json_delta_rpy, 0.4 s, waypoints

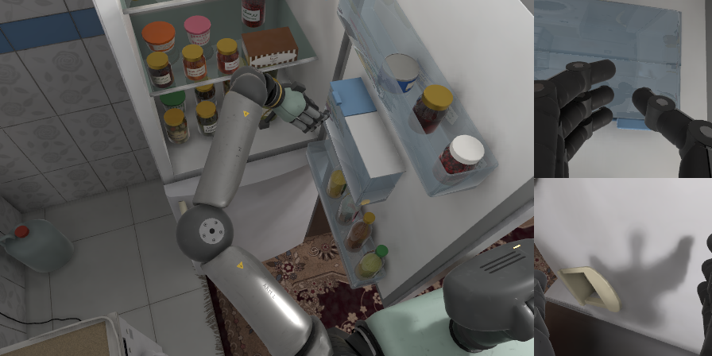R 407 -316 599, -5 78 -62, 44 57 69, 126, tips 0 -75 145, 23 74 147, 0 74 147, -23 74 147. L 632 38 432, -3 -76 -64, 100 -3 -1, 15, tips 0 17 144, 23 -15 146, 0 -15 146, -23 -15 146. Camera 70 393 1205, 47 -19 -86, -32 -95 4

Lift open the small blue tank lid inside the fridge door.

{"right": {"position": {"x": -0.7, "y": -0.2, "z": 0.2}}, "left": {"position": {"x": 41.2, "y": -6.0, "z": 2.9}, "rotation": {"roll": 0.2, "pitch": -0.4, "yaw": 0.8}, "thumb": {"thumb_x": 0.0, "thumb_y": 0.1, "thumb_z": -0.1}, "index": {"index_x": 0.0, "index_y": -0.6, "index_z": 0.1}, "middle": {"middle_x": 0.0, "middle_y": -0.5, "middle_z": 0.2}, "ring": {"ring_x": 0.0, "ring_y": -0.1, "ring_z": 0.0}}}
